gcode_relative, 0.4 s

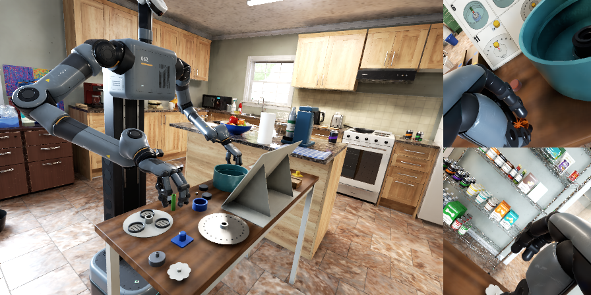R 568 -313 150, 42 -8 -90, 90 -1 43, 55, tips 16 11 123, 27 82 124, 6 83 125, -13 40 66. L 393 341 45, 1 0 -100, -100 -8 -1, 13, tips 17 -33 124, 25 -61 125, 6 -62 124, -13 -40 63. Camera 955 -721 451, -51 83 -24, 84 54 9

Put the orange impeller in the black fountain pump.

T1 G91 G1 X0.0 Y0.0 Z0.0 A0.0 B0.0 C0.0 S54.9
T2 G91 G1 X13.5 Y-30.8 Z75.0 A0.0 B-0.1 C-0.7 S0.0
T2 M100 (thumb) 0.0 -0.9 0.2
T2 M100 (ring) -0.1 0.0 -2.9
